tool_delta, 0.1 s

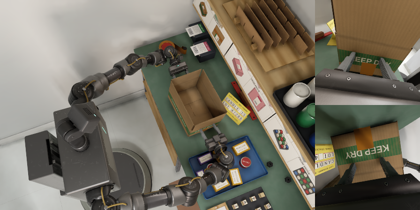R 246 1431 483, -37 25 90, -92 0 -38, 70. L 125 1430 775, 37 24 -90, -92 0 -38, 70. Base. Camera 1535, -2 91 40, 100 3 0

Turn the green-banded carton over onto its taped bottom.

R504500487500500500500 L496499487500500499499 B500500500
